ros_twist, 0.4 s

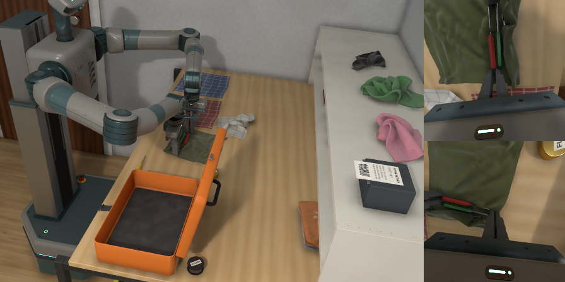R 539 -95 15, 0 13 -99, 0 -99 -13, 3. L 563 78 16, 0 0 -100, -100 0 0, 9. Base. Camera 875 -1472 1068, -11 81 -57, 98 18 6

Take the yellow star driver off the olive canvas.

right_twist: {linear: {x: 0.000, y: 0.000, z: 0.000}, angular: {x: 0.00, y: 0.00, z: 0.00}}
right_gripper: {position: 0.007}
left_twist: {linear: {x: -0.001, y: 0.005, z: 0.010}, angular: {x: -0.02, y: -0.01, z: -0.01}}
left_gripper: {position: 0.000}
cmd_vel: {linear: {x: 0.000, y: 0.000}, angular: {z: 0.000}}
